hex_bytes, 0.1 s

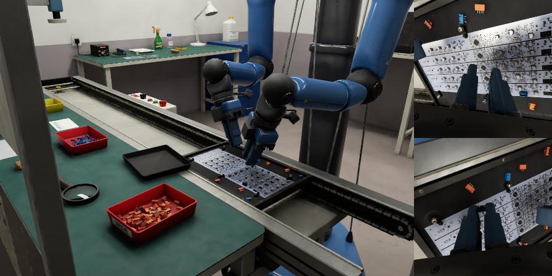R 87 389 952, 28 91 -32, 51 -42 -75, 11. L 117 386 834, -21 92 33, 21 37 -90, 19. Base. Camera 1215, 0 37 93, 100 0 0

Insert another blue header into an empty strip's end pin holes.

7EE81D80578F8299ACFFF81F7D38138597E7586CBB800800800
